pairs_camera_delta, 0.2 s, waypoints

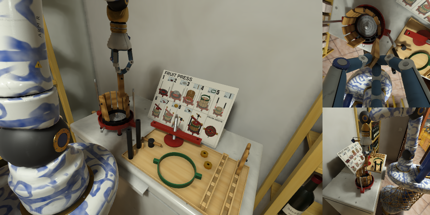R -171 -154 634, -9 85 53, 78 39 -49, 8, tips 0 -16 146, 8 5 144, -8 5 144. Base. Camera 514, 5 -86 -50

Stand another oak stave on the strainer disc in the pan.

position x=+0 y=+4 z=+2 grip=-8 thumb thumb_x=+0 thumb_y=+18 thumb_z=-10 index index_x=-2 index_y=-12 index_z=-4 middle middle_x=+2 middle_y=-12 middle_z=-4
